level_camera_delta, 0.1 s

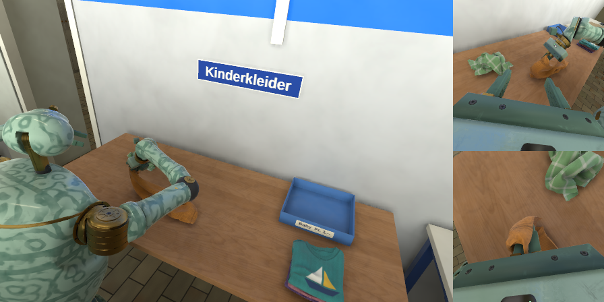R -394 740 1031, -43 82 38, 66 0 75, 3. L -622 598 1042, 87 42 24, 27 1 -96, 70. Base. Camera 1665, 3 51 86, 100 -6 0

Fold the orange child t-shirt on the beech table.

R496503500500499500499 L500500500 B500500500
